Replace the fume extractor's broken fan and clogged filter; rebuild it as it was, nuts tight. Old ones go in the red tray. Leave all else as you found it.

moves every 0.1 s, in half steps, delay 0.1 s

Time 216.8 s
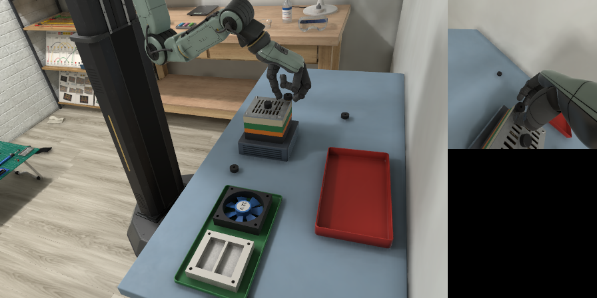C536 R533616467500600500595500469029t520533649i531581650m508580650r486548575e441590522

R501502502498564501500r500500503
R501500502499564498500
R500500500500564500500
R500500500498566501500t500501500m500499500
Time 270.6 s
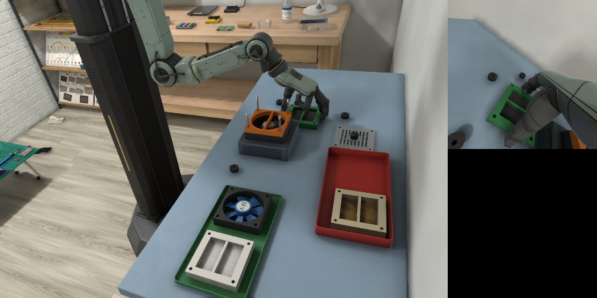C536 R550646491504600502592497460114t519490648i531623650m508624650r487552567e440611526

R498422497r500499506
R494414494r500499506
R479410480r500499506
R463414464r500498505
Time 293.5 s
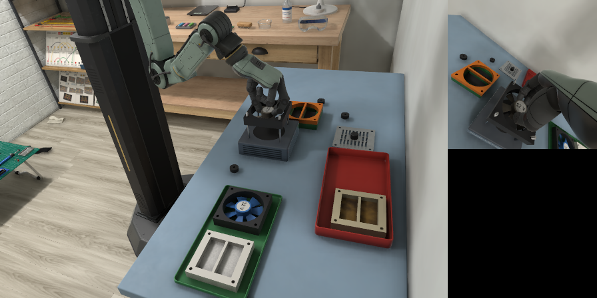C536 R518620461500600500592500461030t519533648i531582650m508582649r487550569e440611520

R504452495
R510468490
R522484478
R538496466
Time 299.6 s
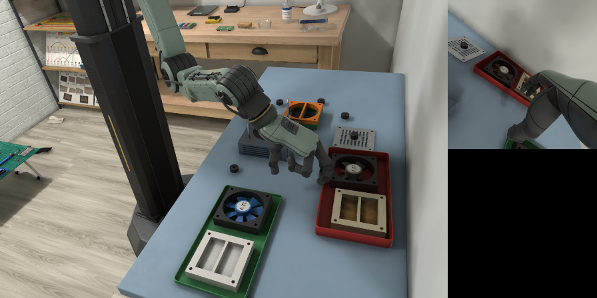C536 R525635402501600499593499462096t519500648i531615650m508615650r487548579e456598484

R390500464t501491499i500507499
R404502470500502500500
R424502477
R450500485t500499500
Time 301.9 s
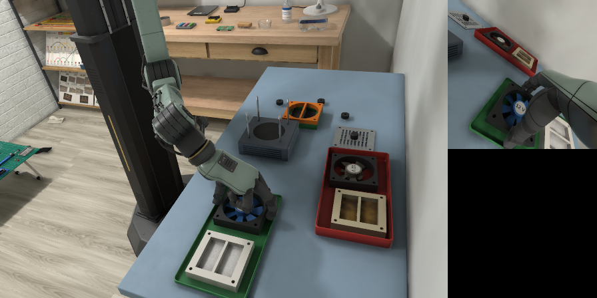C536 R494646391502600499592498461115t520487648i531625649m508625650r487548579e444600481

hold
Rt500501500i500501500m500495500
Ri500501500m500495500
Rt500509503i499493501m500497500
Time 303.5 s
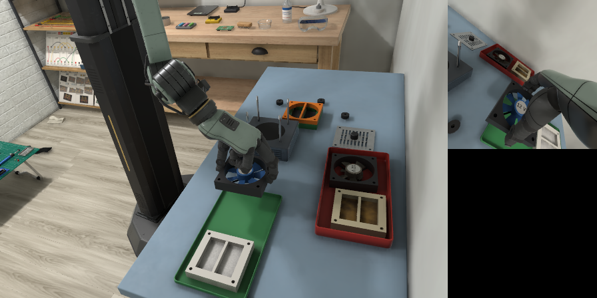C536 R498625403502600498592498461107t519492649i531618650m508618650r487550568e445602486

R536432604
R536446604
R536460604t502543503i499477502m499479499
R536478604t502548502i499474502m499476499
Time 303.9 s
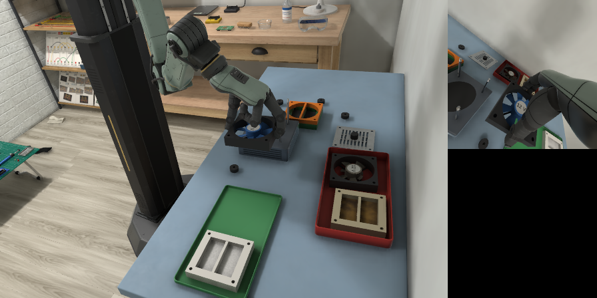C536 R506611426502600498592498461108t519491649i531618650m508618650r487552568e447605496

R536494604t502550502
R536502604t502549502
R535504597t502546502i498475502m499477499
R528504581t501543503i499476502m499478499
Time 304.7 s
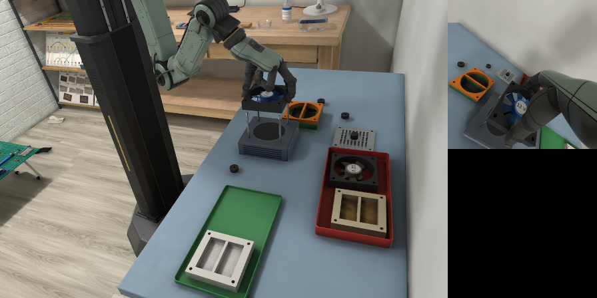C536 R518610460502600499592498461107t519492649i531618650m509618650r487552568e444610516

Rt501538504m499481500
hold
R500500500
Rt502542503i499477502m499479499
Rt502548503i498475502m499477499
Rt502549502i498474502m499476499
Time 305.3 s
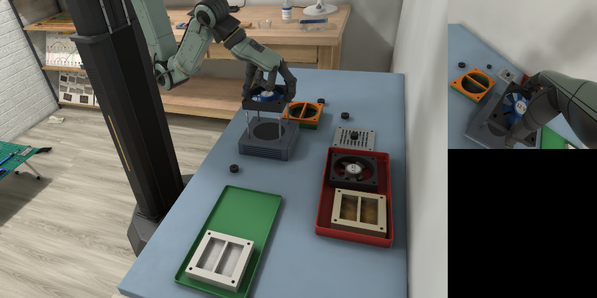C536 R518610460502600499592498461107t519491649i531618650m508618650r487552568e444610516

Rt502548502
Rt502547502
Rt502545503i499475502m500477499
Rt501543503i499476502m500478499
Rt501541503i499477502m500479499
Rt501539503m500480499
R500504500i499478502
R500510500t501538504m499481500
R500514500499500503500t501537504i499479502
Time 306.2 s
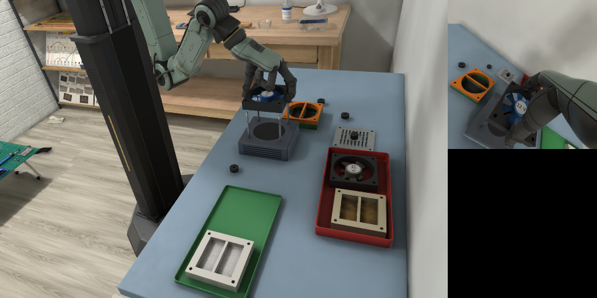C536 R518611460502600499592498461107t519491649i531618650m508618650r487552568e444610516

R500514500
R501510502t501541503i499477501m500480499
R501508502t501546503i499475502m500477499
R500506500t501548503i499474502
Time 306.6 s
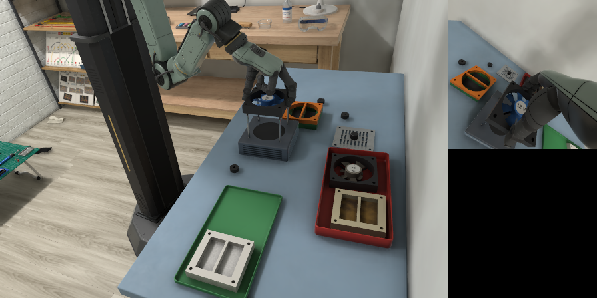C536 R518614460501600499592499461107t519491649i531617650m508618650r487552568e443611517

Rt501545503i499475502m499478499
R500500500t501542503i499477502m499479499
hold
Rt501543503i498476502m499478499
hold
R500502500t501539503i499477502m500480499
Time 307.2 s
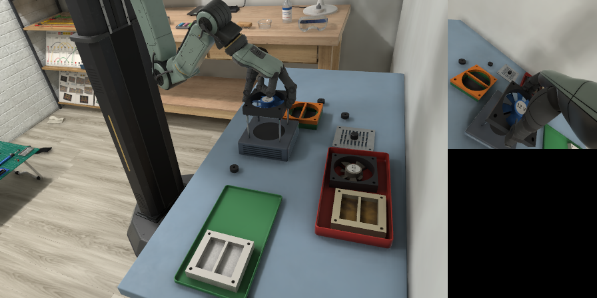C536 R518615460501600499592499461107t519491649i531618650m508618650r487552568e442611518

R500512500t501538504i499478502
R498524501t501537504m500481500
R498542501t501536504i499479502
R500558500t501540504i499477502m499480500
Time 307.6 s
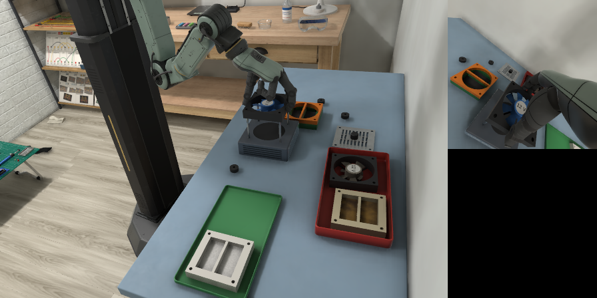C536 R518619460501600499592499461107t519491649i531618650m508618650r487552568e441611519

R500564500t501544503i499475502m499478499
R498564501t502546503m499477499
R498552501i499474502
R500536500
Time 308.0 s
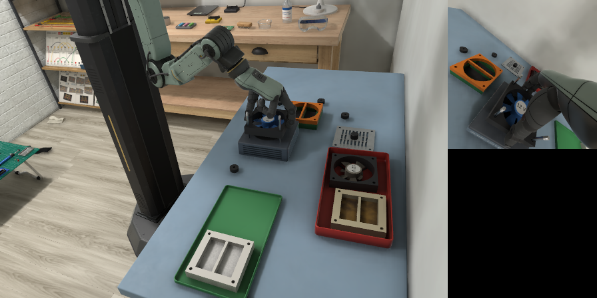C536 R518633460500600499592499461107t519491649i531618650m508618650r487552568e436612525

R500518500t501545503
hold
hold
Rt500522504i499487502m500488500
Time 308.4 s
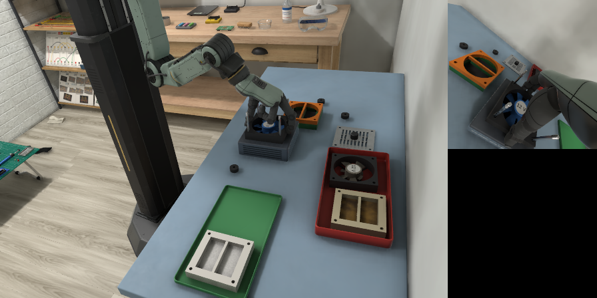C536 R518636460501600499592499461107t519491649i531617650m508618650r487552568e434612527

R500498500t501500500i500499500m500499500
Rt500499500i500501500m500501500
R500496500
Rt500501500i500501500m500501500
R500494500m500501500
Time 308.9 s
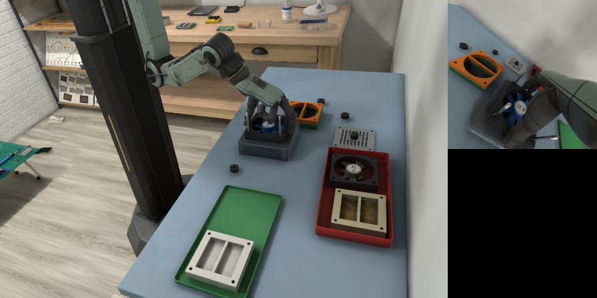C536 R518635460501600499592499461112t520489648i531620650m508619650r487552568e434612527

R500488500i500503500m500503500
R500478500
R500458500
R500438500t500499500i500502500m500503500r500498504
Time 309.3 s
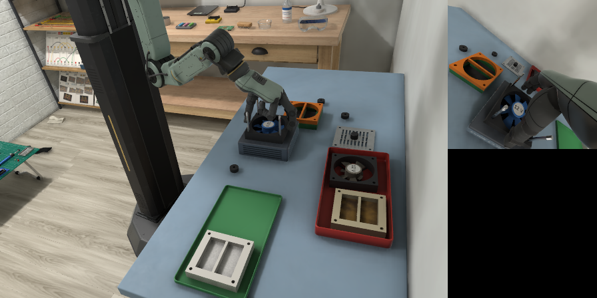C536 R518632460501600499592499461114t520489648i531623650m508622650r487552568e435612526

R500426500t500498500i500503500r500499506
R501426502r500499506
R502438503t500499500m500501500r500499506
R508456507r500498505
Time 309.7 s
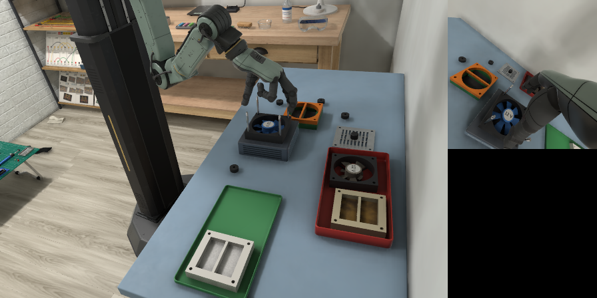C536 R518616461501600498592499461115t520488648i531624649m508625650r487550574e440611520

R523476519r500499504
R539490535
R557498555
R574504568r500500501
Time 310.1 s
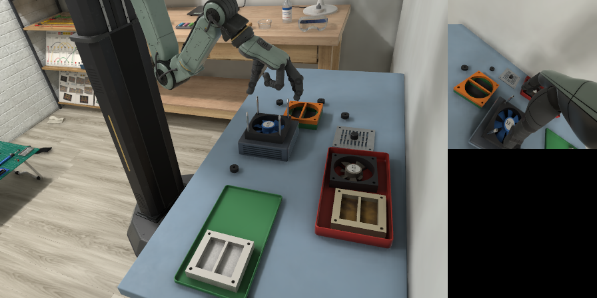C536 R525612466500600499592499461115t520487647i531624650m508625650r487549579e445610517

R583518577501500497500
R583536577
R572556569
R561570557
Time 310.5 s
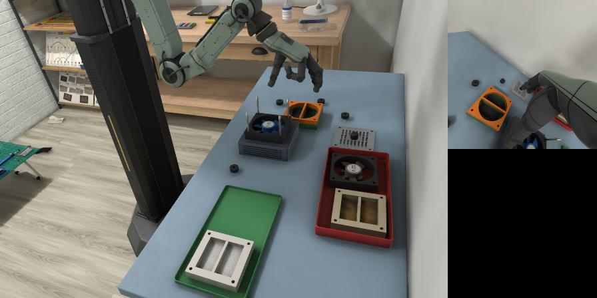C536 R542617483501600499592499461115t520487647i531624650m508625650r487549580e449610520

R540572537
R521564520
R507546508
R500526500
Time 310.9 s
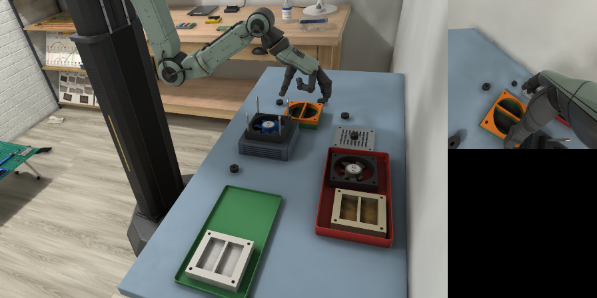C536 R550631491501600499592499461115t520487647i531624650m508625650r487549580e447611524

R497510499
hold
R500502500
hold
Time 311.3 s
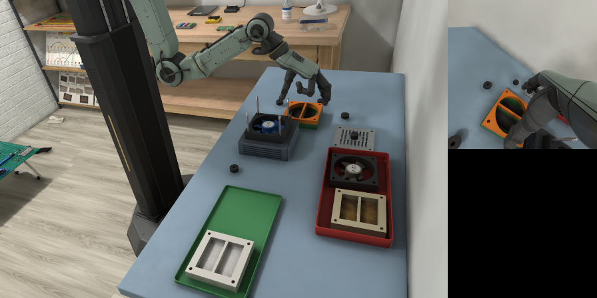C536 R550633491502600499592498461115t520487647i531624650m508625650r487549580e445611524

hold
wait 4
R499514498
R497530499
R498544501
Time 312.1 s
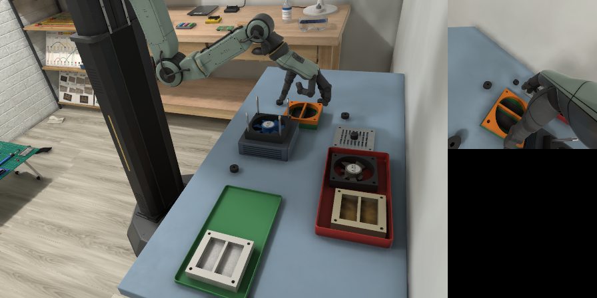C536 R550635490501600499592498461115t520487647i531624650m508625650r487549580e444611524

R500550500
R500540500
R497522499
hold
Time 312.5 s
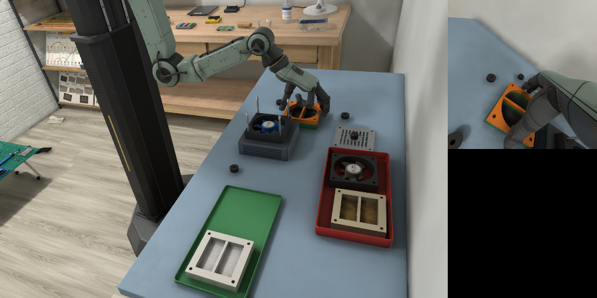C536 R550644490501600499592499461115t520487647i531624650m508625650r487549580e441611525

R500502500
hold
Rt500505501i500497500m500497499
Rt500507501i500495500m500496499
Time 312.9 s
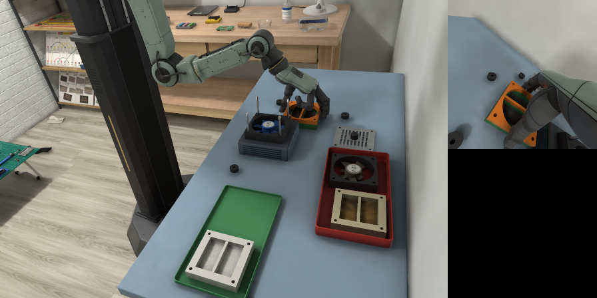C536 R550645490502600499592498461115t520487648i531624650m508625650r487549580e441611526

Rt500503501i500499500m500496500
Rt500501501i500503499m500494500
Rt500510504i500499501m500495501r500500499
Rt501529505i499489502m500488500r500500497
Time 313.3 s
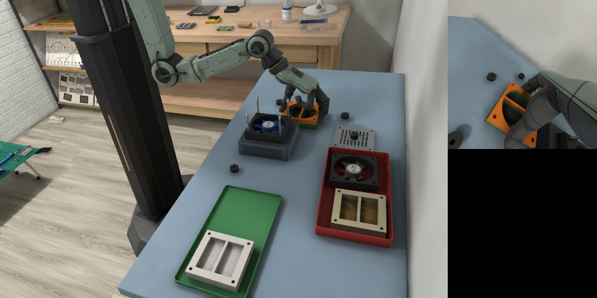C536 R550645490502600499592498461113t519487648i531621651m508619650r487549580e441611526

Rt501547504i499478504m500479500r500500496
Rt501550502i499476504m500475499r500500496
R500494500t501550501i499474503m499473498r500500497
R500488500i498473503r500500497
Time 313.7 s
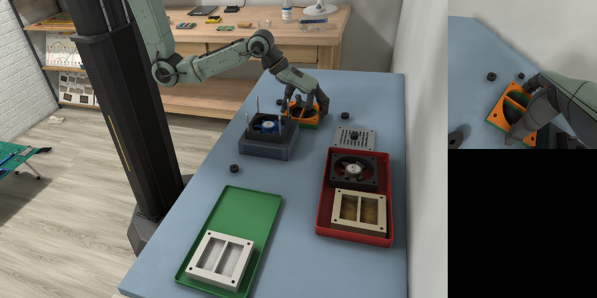C536 R550645490502600499592498461108t520493649i531620651m508619650r487549575e441611526

R500474500r500500497
R500456500t501549501r500501497
R500438500i499475503r500501497
R500428500
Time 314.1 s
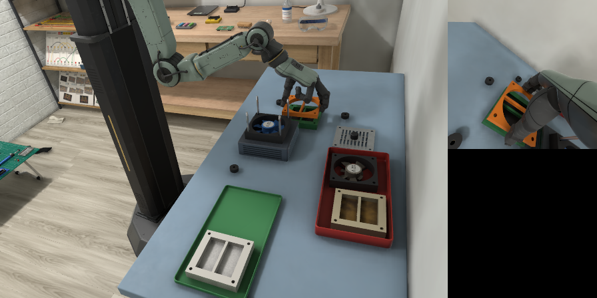C536 R550638490502600499592498461107t520493649i530619651m508618650r487549571e442611525

R500424500501500502500t501547502i499476503m500475499r500501497
R500424500
R497428495
R489436488t500546502r500501499
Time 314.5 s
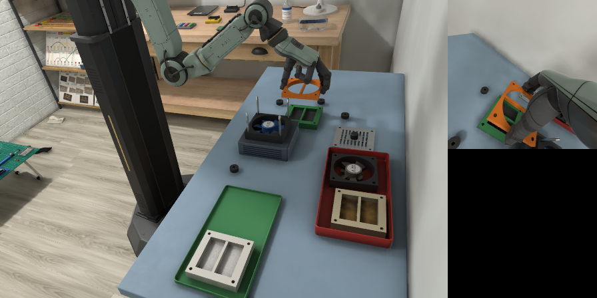C536 R549621490502600499592498461107t520492649i530619651m508618650r487551568e449610523

R473450474
R455466457
R439482443
R429494432
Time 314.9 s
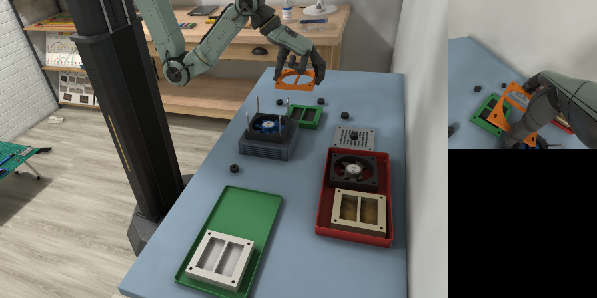C536 R542612483502600499592498461107t519492649i530619651m508618650r487552567e452609520

R423502426
R422506427
R431504436
R445504448
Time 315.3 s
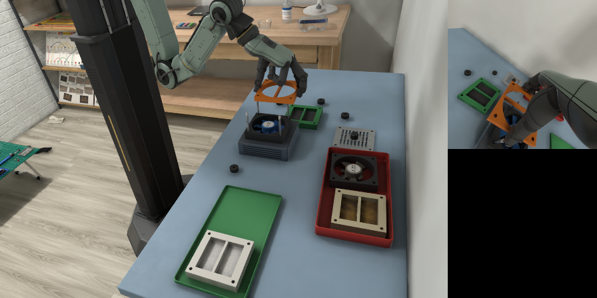C536 R525612467502600500592498461107t519492649i530619651m508618650r487552567e445610518

R463502464
R479500480
R493500492
R499500498
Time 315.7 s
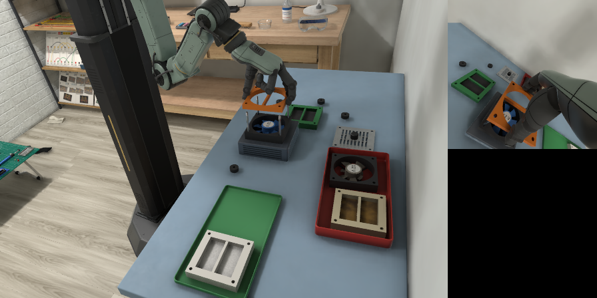C536 R518612461502600500592499461107t519492649i530619651m508618650r487552567e443610517

Rt502545502
hold
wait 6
R500506500t502544503
R500512500
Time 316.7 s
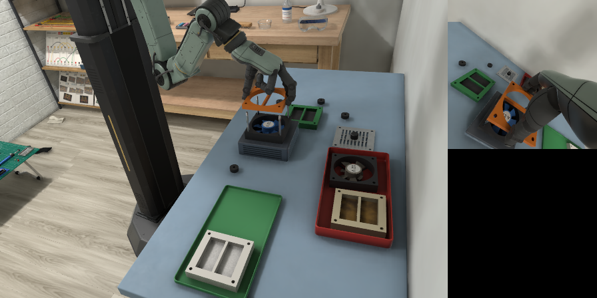C536 R518613460501600499592499461107t519492649i530619651m508618650r487552567e443610517

R500516500
R500516500499502498500
R501512502
R501508502t501547503i499476503
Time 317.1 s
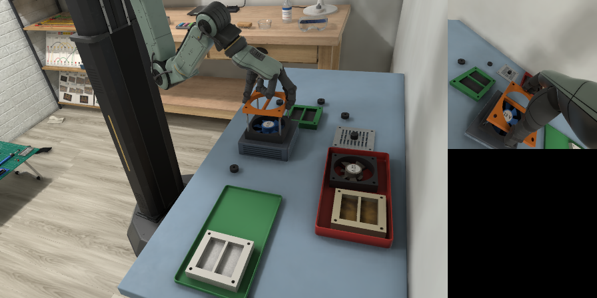C536 R518616460502600499592498460107t519491649i530618651m508618650r487552567e441611519

R500506500t502548502m499475499
R500504500
hold
hold
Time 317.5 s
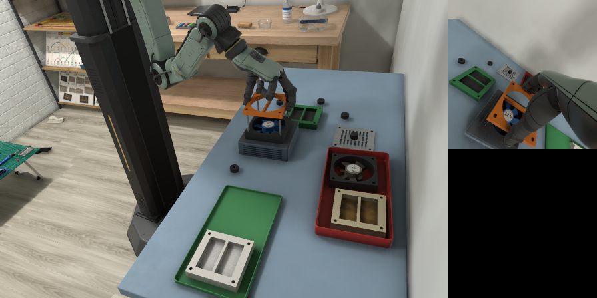C536 R518617461502600499592498460107t519492649i531619651m508618650r487552567e441611520

hold
Rt501546502
R500506500
R500518500
R500534500
R500550500t501545503
R498556501
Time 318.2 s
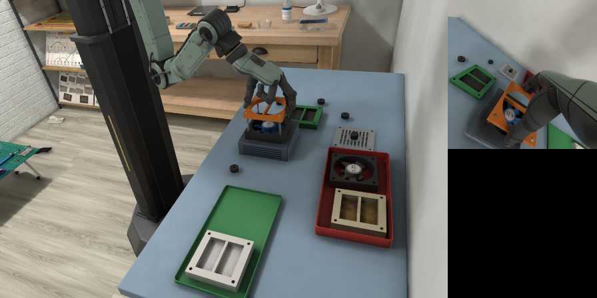C536 R518621460502600499592498460107t519492649i531619651m508618650r487552567e439611522

R498550501
R500534500
R500516500t502547502i499475502
hold
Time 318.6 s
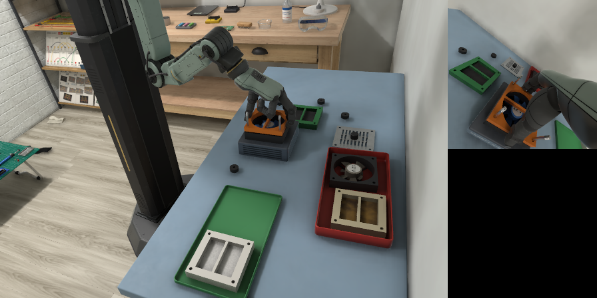C536 R518632461502600499592498460107t519491649i530618651m508617650r487552567e435612526

hold
Rt500524504i500488502m500487500
R500498500t500499500i500501500m500500501
R500496500m500501500
Ri500501500
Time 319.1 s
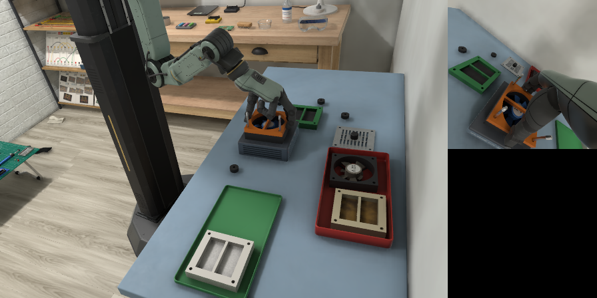C536 R518632460502600499592498460109t519489648i531618651m508618650r487552567e435612526

R498496501t500501500m500501500
R500494500i500500501
R500488500i500501500m500502500
R500478500
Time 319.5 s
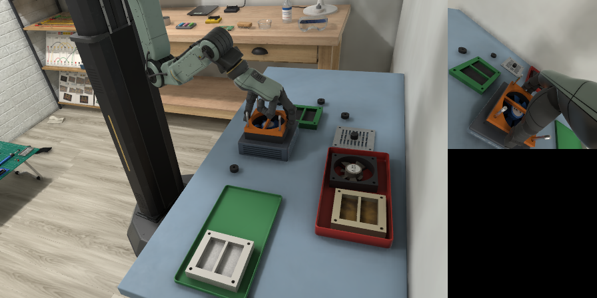C536 R518631461502600499592498460112t519489648i531621650m508620650r487552567e435612526

R500458500r500500501
R500440500t500499500i500502499m500504500r500498506
R500432500t501498500i500503499r500497508
R503436501i500504499r500497508
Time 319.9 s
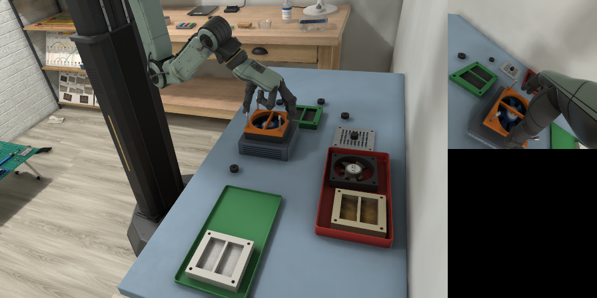C536 R518622461502600499592498460114t519489648i531621651m508623650r487551569e438611523

R509452508r500499506
R520472519i500503499
R540488537
R559498554r500500501
